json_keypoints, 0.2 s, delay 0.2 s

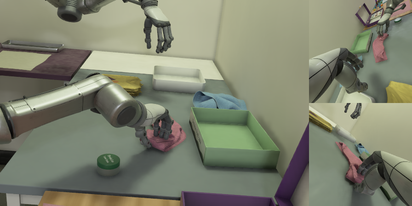R 610 -141 25, 24 29 -93, 58 72 38, 31, tips 15 26 134, 24 72 136, 7 74 135, -11 72 132. L 617 266 193, 0 0 -100, -62 79 0, 48, tips 13 -18 134, 25 -82 136, 7 -83 135, -11 -83 131. Base. Camera 534 -1009 467, 7 93 -36, 100 -5 8
{"right": {"points": [581.2, -176.0, 136.3, 595.3, -159.7, 15.5, 625.1, -123.0, 34.7], "thumb": [14.5, 25.6, 133.7], "index": [24.5, 71.8, 135.7], "middle": [6.8, 73.9, 135.2], "ring": [-11.5, 71.6, 131.8]}, "left": {"points": [616.9, 265.8, 312.8, 596.0, 292.3, 192.8, 637.8, 238.9, 192.9], "thumb": [13.3, -18.5, 134.2], "index": [25.1, -82.4, 135.6], "middle": [6.8, -82.5, 135.3], "ring": [-11.2, -83.2, 131.0]}, "base": [0.0, 0.0, 0.000]}

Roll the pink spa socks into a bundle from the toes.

{"right": {"points": [583.7, -173.1, 132.8, 601.8, -151.6, 14.7, 623.5, -125.1, 28.6], "thumb": [15.9, 32.4, 134.2], "index": [24.5, 62.3, 135.8], "middle": [6.8, 65.8, 135.3], "ring": [-11.5, 61.8, 131.8]}, "left": {"points": [617.3, 265.8, 312.6, 596.4, 292.2, 192.6, 638.1, 239.0, 192.7], "thumb": [13.0, -18.6, 134.2], "index": [25.1, -82.3, 135.6], "middle": [6.9, -83.1, 135.1]}, "base": [0.1, 0.1, 0.000]}
